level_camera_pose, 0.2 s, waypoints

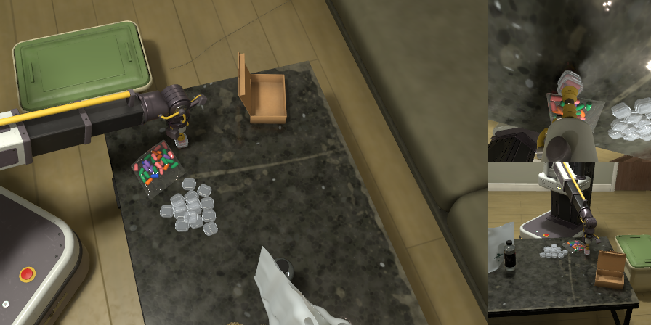R -141 1322 767, 0 100 0, 86 0 -50, 40. Camera 1359, 3 89 46, 100 -4 0
R465830442500600500586500450040

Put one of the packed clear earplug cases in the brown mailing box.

R465832442500600500586499450040
